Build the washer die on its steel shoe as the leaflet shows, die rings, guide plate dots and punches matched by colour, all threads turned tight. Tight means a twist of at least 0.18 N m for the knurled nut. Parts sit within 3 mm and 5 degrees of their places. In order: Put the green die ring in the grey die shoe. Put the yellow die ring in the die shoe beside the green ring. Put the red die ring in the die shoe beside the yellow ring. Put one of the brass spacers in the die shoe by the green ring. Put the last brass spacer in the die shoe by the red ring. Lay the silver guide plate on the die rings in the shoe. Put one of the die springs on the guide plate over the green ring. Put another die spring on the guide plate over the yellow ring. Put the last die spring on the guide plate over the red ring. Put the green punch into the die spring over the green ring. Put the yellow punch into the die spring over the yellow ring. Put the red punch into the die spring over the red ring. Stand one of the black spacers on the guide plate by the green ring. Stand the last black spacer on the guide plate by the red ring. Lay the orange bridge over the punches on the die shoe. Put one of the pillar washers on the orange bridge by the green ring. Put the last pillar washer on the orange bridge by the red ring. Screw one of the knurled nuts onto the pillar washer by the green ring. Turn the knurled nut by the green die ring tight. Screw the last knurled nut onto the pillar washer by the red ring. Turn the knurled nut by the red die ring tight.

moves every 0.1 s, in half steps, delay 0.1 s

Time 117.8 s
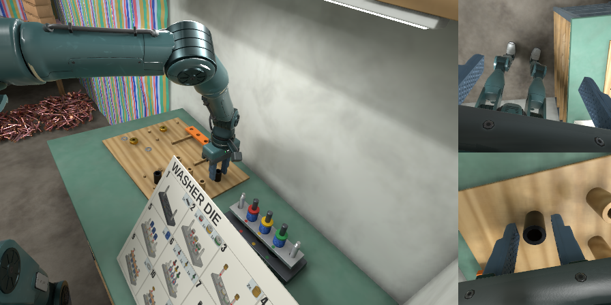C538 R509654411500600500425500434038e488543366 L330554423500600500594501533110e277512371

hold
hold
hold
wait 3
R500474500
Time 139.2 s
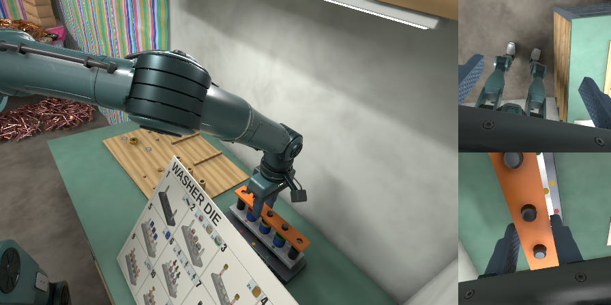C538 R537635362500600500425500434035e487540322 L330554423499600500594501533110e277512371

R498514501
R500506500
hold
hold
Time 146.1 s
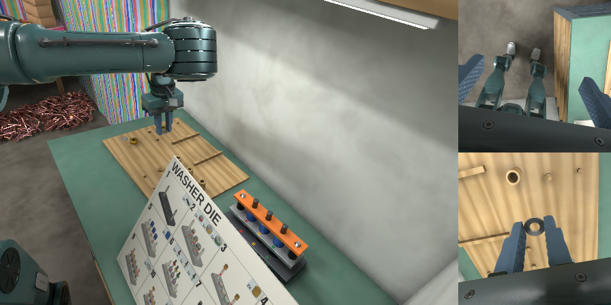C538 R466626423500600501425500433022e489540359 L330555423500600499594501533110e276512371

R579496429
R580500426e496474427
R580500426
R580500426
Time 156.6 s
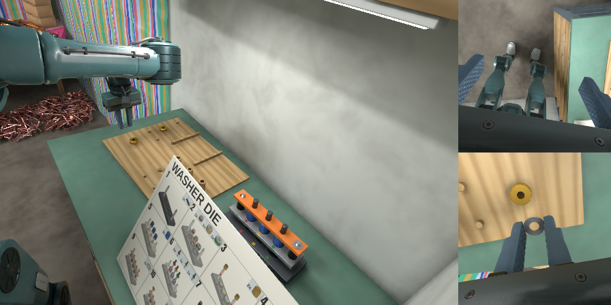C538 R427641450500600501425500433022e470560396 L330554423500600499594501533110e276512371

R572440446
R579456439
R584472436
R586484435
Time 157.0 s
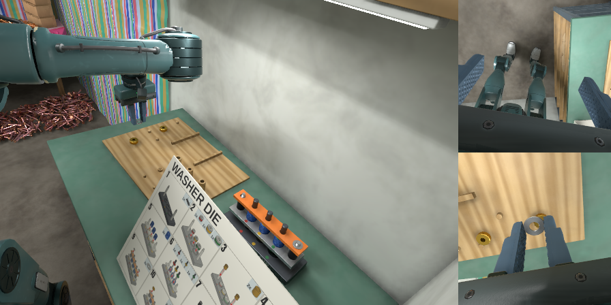C538 R443629437500600501425500434022e482550381 L330554423500600499594501533110e276512371

R587494434
R587500432e522462421
R587502432
R587500434
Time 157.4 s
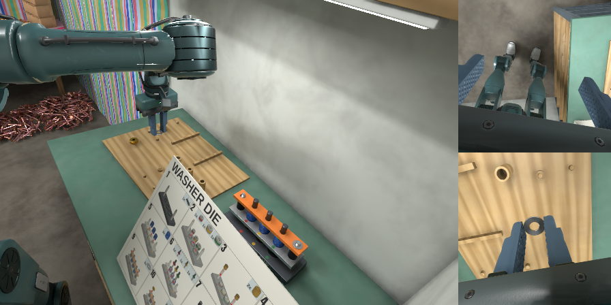C538 R460628425500600500425500434022e489540363 L330555423500600499594501533110e276512371

R589500434
R589500434
R589500432e497474436
R587500432e495482442
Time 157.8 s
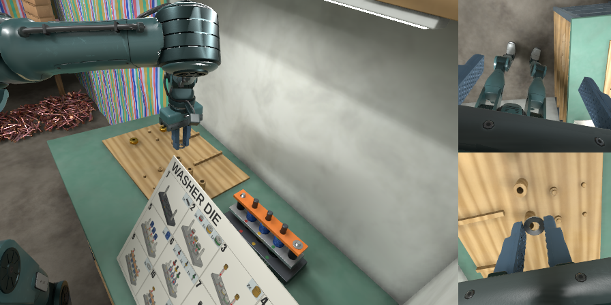C538 R482628408500600500425500434022e490532347 L330554423500600499594501533110e277512371

R587502434e494486445
R589500434
R587500434
R587500432
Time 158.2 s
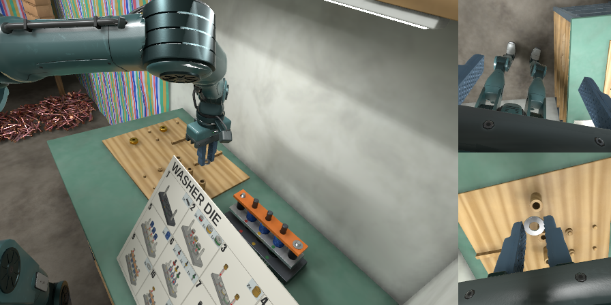C538 R501628394500600500425500434022e488529335 L330554423500600500594501533110e277512371

R587500432e495506466
R586500435e495512468
R574500443e498516475
R557500455e498514482
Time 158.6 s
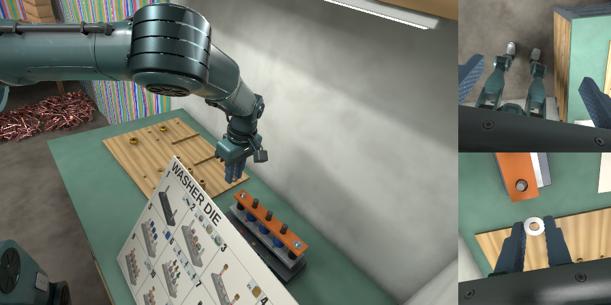C538 R518628381500600500425500434022e487530327 L330555423500600499594501533110e277512371

R532500476
hold
R500500500
hold
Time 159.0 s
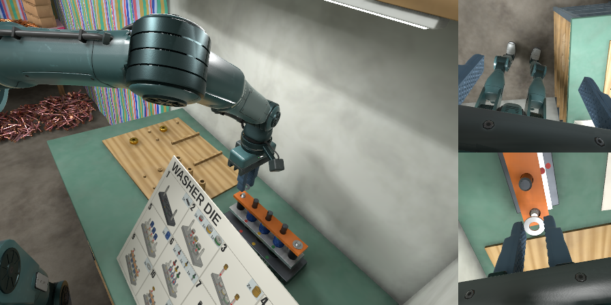C538 R526628375500600500425500434022e487532325 L330554423500600499594501533110e276512371

R500502500
R500514500
R498524501
R498526501
R500520500
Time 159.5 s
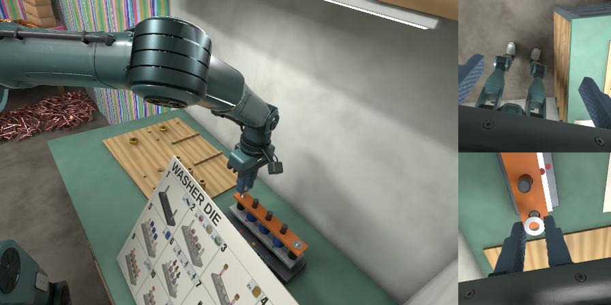C538 R525630375500600500425500434022e487533326 L330554423500600500594501533110e277512371

R500512500
hold
hold
hold
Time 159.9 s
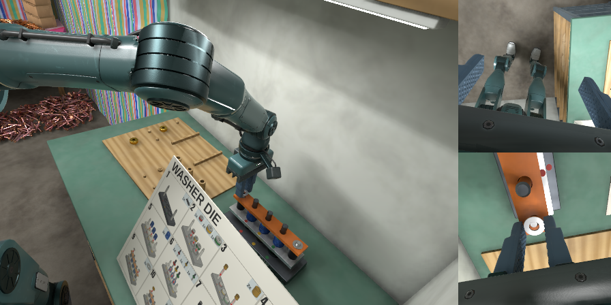C538 R525633375500600500425500434022e488534327 L330554423500600500594501533110e277512371

R499500498
R501502497
R501506497
R500508500
R500508500
R500508500
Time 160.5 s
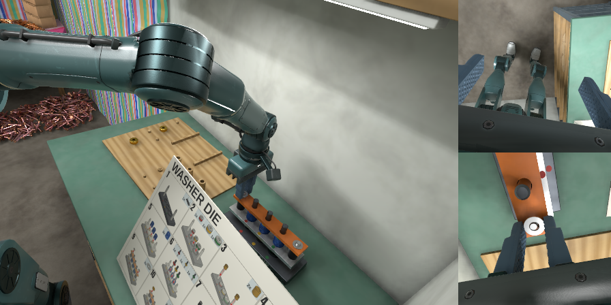C538 R525634375500600500425500434022e488535327 L330554423500600500594501533110e277512371

R500510500
R500510500
R500506500
hold
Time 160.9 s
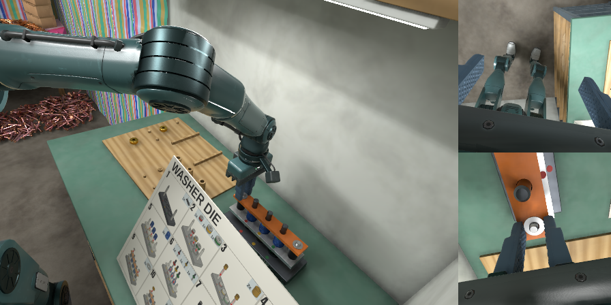C538 R525636375500600500425500434022e488535328 L330554423500600500594501533110e277512371

R500502500
hold
R500502500500500500512
hold
hold
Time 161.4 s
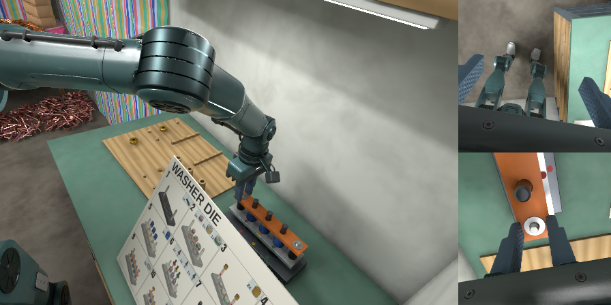C538 R526636375500600500425500434032e488535328 L330554423500600500594501533110e277512371

hold
R498500501
R497488503
R492472509
R485466518
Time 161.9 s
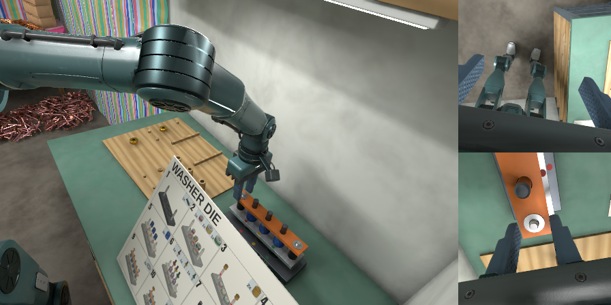C538 R525634375500600500425500434034e488535328 L330554423499600499594501533110e277512371

R477468531
R463470553500502500500e501486515
R447474573e505494528
R438484585500502500500
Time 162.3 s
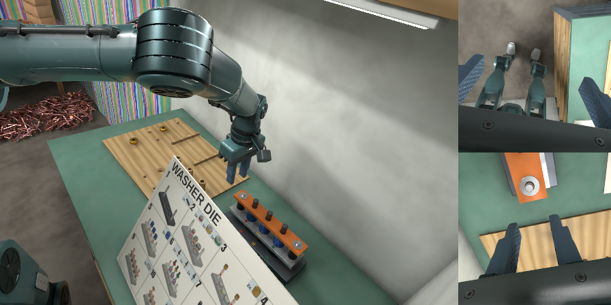C538 R520628382500600500425500434034e488531329 L330554423499600500594501533110e277512371

R437494587500502500510
R435500590500502500500
R435500590500504500500
R435500588e505524559
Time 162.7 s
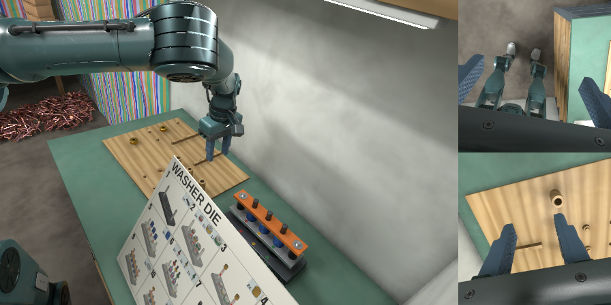C538 R504626403500600500424500435044e489531340 L330554423499600500594501533110e276512371

R435500588e504532560
R437500589501502502500
R437500587
R437500587500502500500
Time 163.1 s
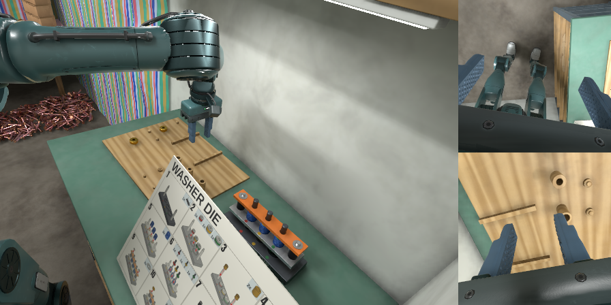C538 R490626423500600500422499437044e490537354 L330554423499600500594501533110e276512371

R435500588502502499500
R437502587502502499500
R437502587500502500500
R437508587500504500500
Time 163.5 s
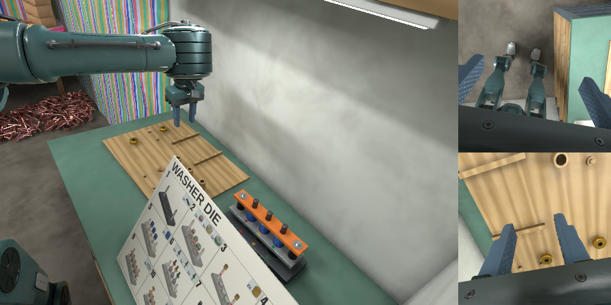C538 R478626439500600500422500438044e487544370 L330554423499600500594501533110e276512371

R437518587
R440532584
R442542579502502499500
R448558571
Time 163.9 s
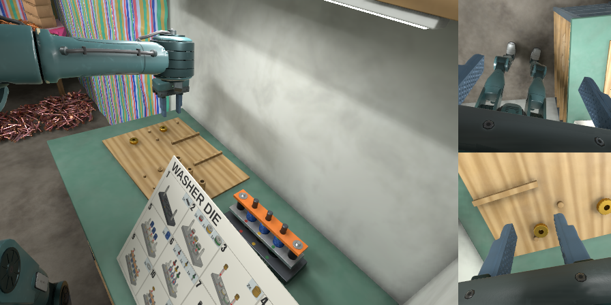C538 R463632460500600500420499440044e478554387 L330554423499600500594501533110e276512371

R456570562500502500500e432540566
R469574540
R484562522
R496538508
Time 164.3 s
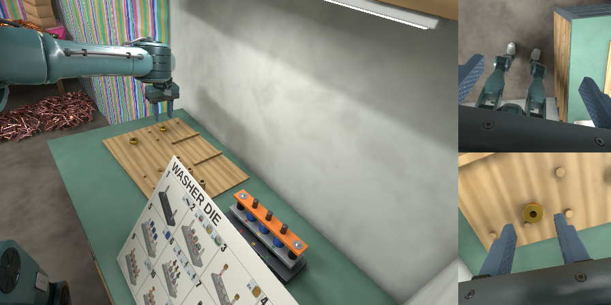C538 R454646471500600499420499441044e464563402 L330555423500600500594501533110e276512371

R501514502502500499500
hold
hold
R501520502
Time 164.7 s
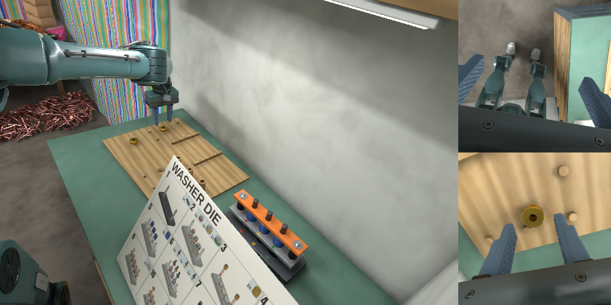C538 R454649472500600500419500441044e461565403 L330554423500600500594501533110e277512371

R501540502
R501544502
R503534501
R500518500
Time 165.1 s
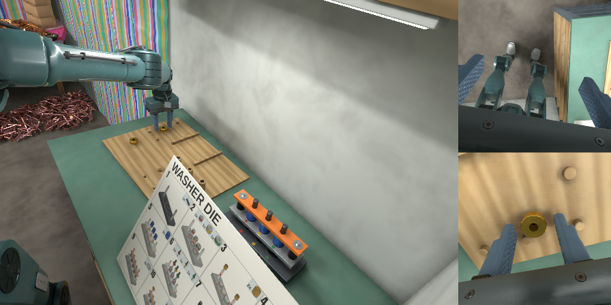C538 R454657472500600500420500441044e458569404 L330555423500600499594501533110e277512371

hold
hold
R502500499500500500476
hold
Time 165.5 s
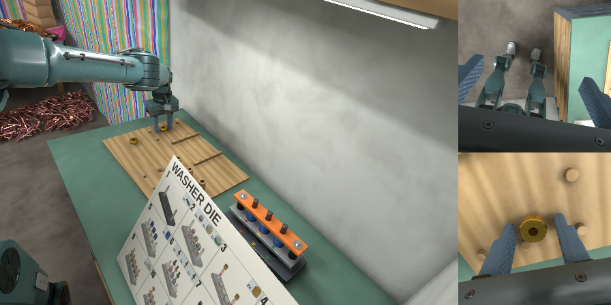C538 R454658472500600500420500441044e456570405 L330554423500600500594501533110e277512371

hold
hold
hold
hold
R500472500
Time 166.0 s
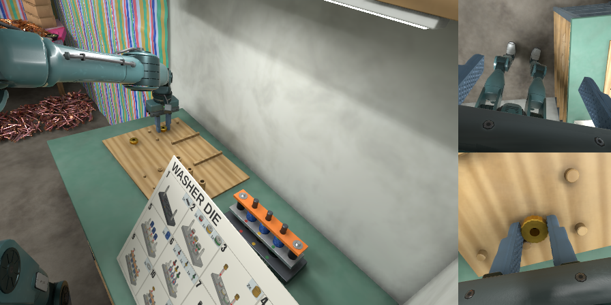C538 R454658472500600500420500441029e456570405 L330554423500600500594501533110e277512371

R503442497
R512416485500492500500
R522406471500486500500
R535408454500484500500
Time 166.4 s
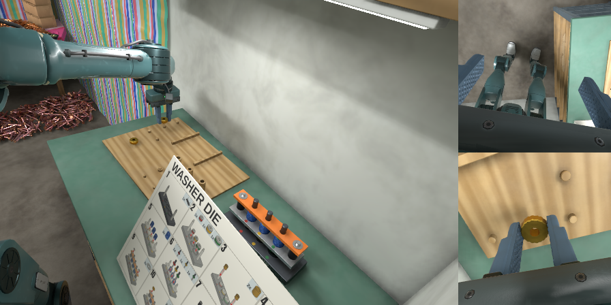C538 R456645470500600500422500437029e463564402 L330555423500600499594501533110e277512371

R545420440498482501500
R554434429498482501500
R560448422500482500500
R565466417500482500500
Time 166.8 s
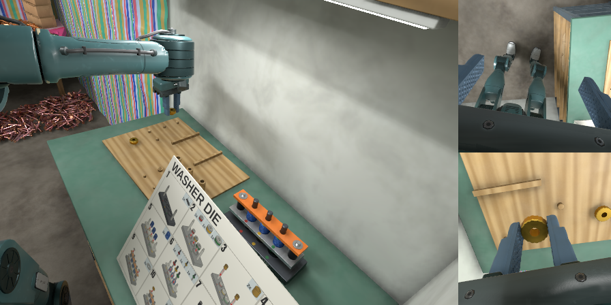C538 R466628457500600500431501428029e478553388 L330555423500600499594501533110e277512371

R566480414498482501500
R567490412498482501500
R567498412498484501500
R569500411500484500500e519468426
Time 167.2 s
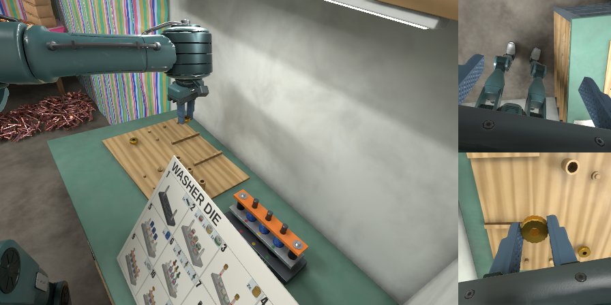C538 R481624438500600500441500419029e487544370 L330554423500600499594501533110e277512371

R569500411500482500500
R567500412500482500500
R569500411498484501500
R567500412500484500500
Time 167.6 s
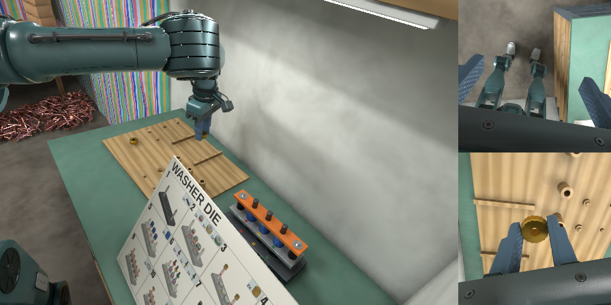C538 R496624418500600500452500412029e490536353 L330554423500600499594501533110e277512371

R568500414500482500500e497480436
R569500411500482500500e496490438
R569500411498482501500e493490443
R569500411497482499500e493494448
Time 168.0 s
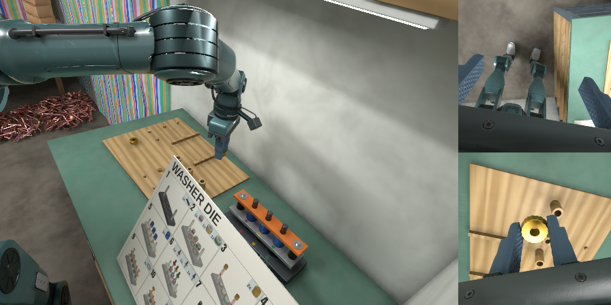C538 R511624399500600500464500407029e489532339 L330555423500600499594501533110e277512371

R567500412499482498500
R567500412500482500500
R569500411500482500500
R569500411500484500500
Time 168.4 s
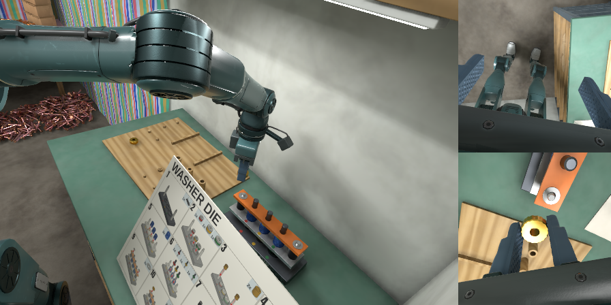C538 R526624380500600500477500403029e488531328 L330554423500600500594501533110e276512371

R567500412500482500500e494526464
R567500412500482500500
R567500412499482498500
R567500412499482498500
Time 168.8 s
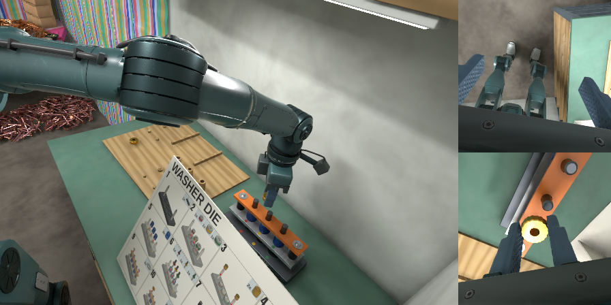C538 R541624360500600501489500401029e486536320 L330554423500600500594501533110e276512371

R567500412498484501500
R557500426498486501500
R544500443499490498500
R525500468
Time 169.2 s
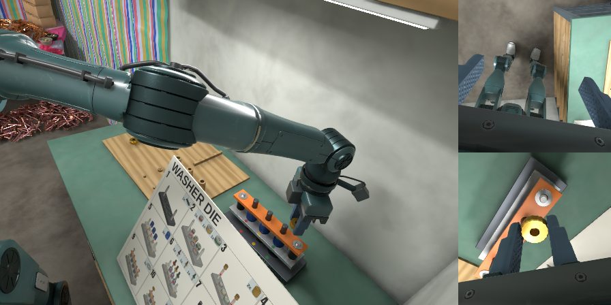C538 R554624343499600500500500400029e487543320 L330554423500600500594501533110e276512371

R509498489
hold
hold
R501516502
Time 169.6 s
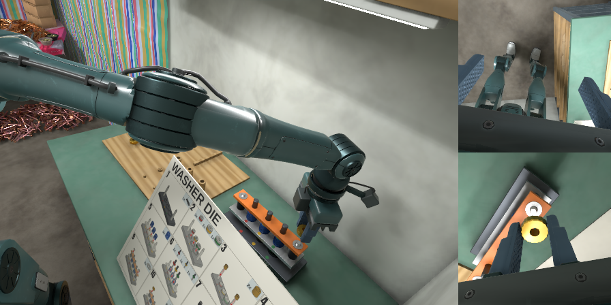C538 R556624340500600500502500400029e487545321 L330554423500600500594501533110e276512371

R503534501
R503538501
R501530502
R500522500
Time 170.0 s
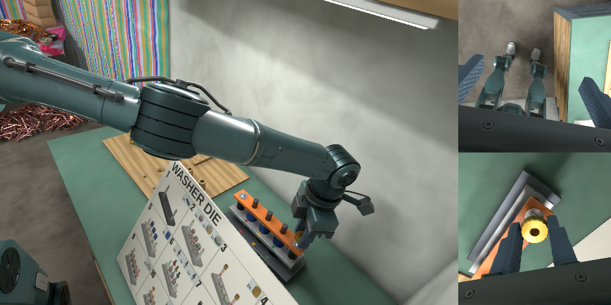C538 R556631340500600500501500400029e487550323 L330554423499600500594501533110e277512371

R500516500
R500510500
hold
hold
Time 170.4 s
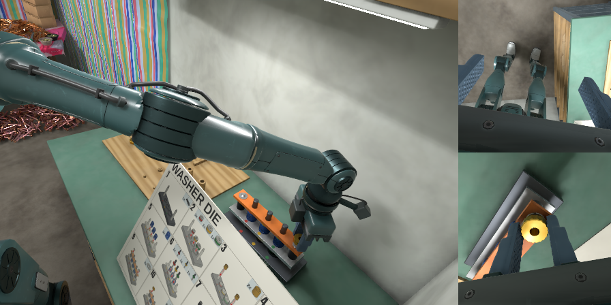C538 R556633340500600500502500400029e488552324 L330554423500600500594501533110e277512371

hold
R499504498500546500500
R499504498501592502500
R499504498501608502500
R499504498500610500500
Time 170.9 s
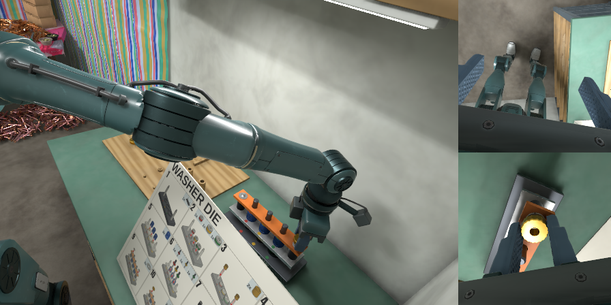C538 R556633340500600500469500405029e488552325 L330555423500600499594501533110e276512371

R499504498500612500500
R497504499500612500500
R497504499500612500500
R497504499501612502500
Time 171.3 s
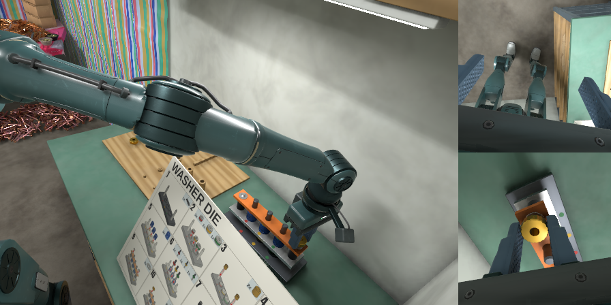C538 R556633341500600500409500458029e488550326 L330555423500600499594501533110e277512371

R497504499501612502500
R497504499501610502500
R497504499501610502500e501496502
R496504499501612502500e500506494
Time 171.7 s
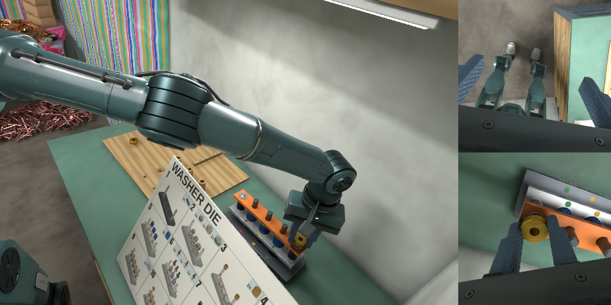C538 R556633341501600500407500538029e489548327 L330555423500600500594501533110e277512371

R496504501501612502500
R496504501501612502500
R496504501501612502500e501508497
R496504501501612502500
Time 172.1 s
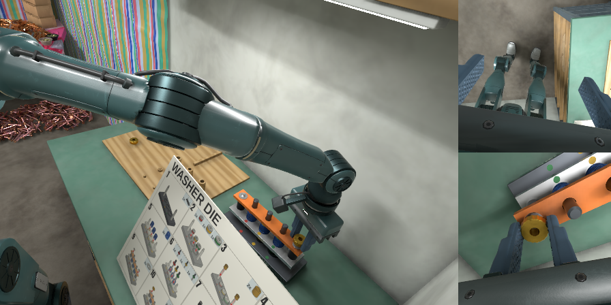C538 R556633340501600500465501594029e489548327 L330554423499600500594501533110e276511371

R496504501501610502500
R496504501501610502500e503506501
R498504501503612501500
R499504503503612501500
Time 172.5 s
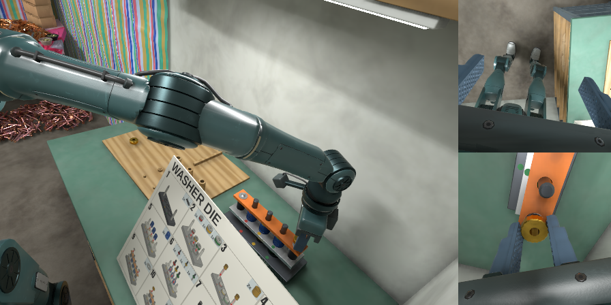C538 R556633340501600499545500589029e489549327 L330555423500600500594501533110e276512371

R499504503501612502500e498506501
R499504503501612502500
R499504503503612501500e499504498
R499504503501610502500e497508497
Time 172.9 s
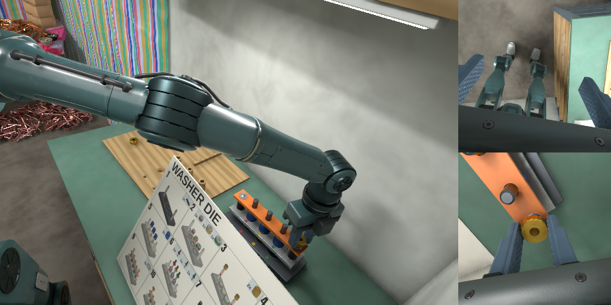C538 R556633340501600499593500537029e489549327 L330555423500600500594501533110e277512371

R499504503501610502500
R501504502500612500500
R501504502501612502500
R501504502503604501500
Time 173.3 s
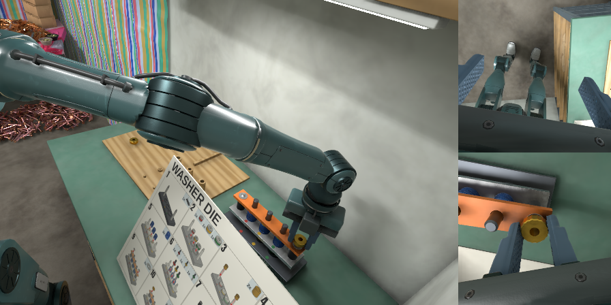C538 R556634340500600499585499448029e489549327 L330554423500600500594501533110e277512371

R500504500500566500500
hold
hold
R500502500500502500500
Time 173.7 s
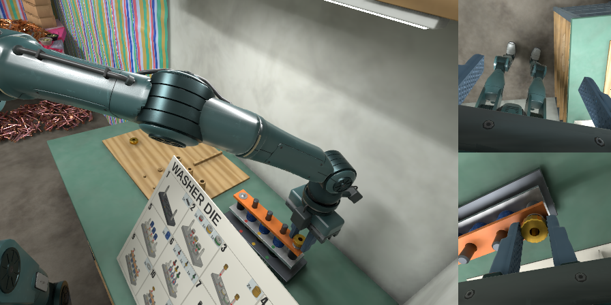C538 R556634340500600500551500414029e489548328 L330555423500600500594501533110e276512371

hold
hold
R500504500500500500510
R500504500500500500508
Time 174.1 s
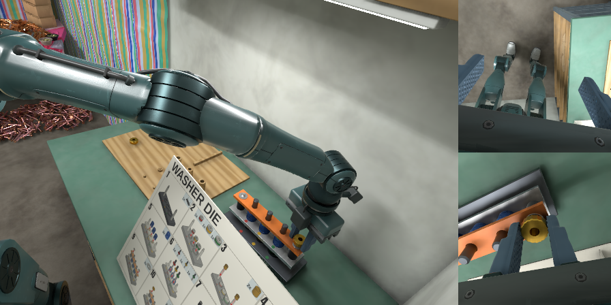C538 R556634340500600500550500413029e489548328 L330554423500600500594501533110e276512371

hold
hold
R500498500500494500500
R500498500500454500500
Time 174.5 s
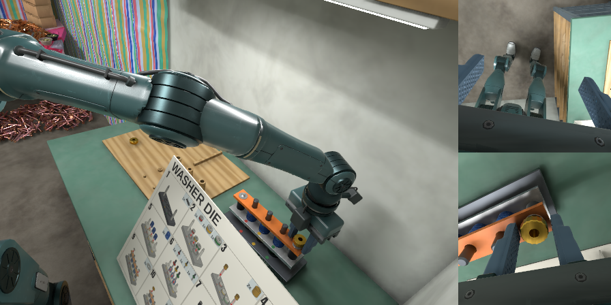C538 R556634340500600499550500414037e489548328 L330554423500600500594501533110e277512371

R500500500500414500500
R500500500502394499500
R500500500502390499500
R500500500500390500500
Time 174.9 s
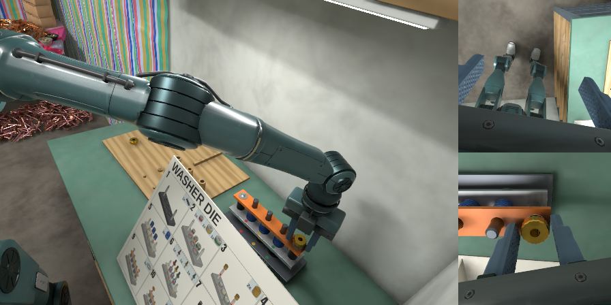C538 R556634340500600500587500451037e489549327 L330554423500600500594501533110e277512371

R501500502500390500500
R500500500500390500500
R499500498499390498500
R498500501499390498500
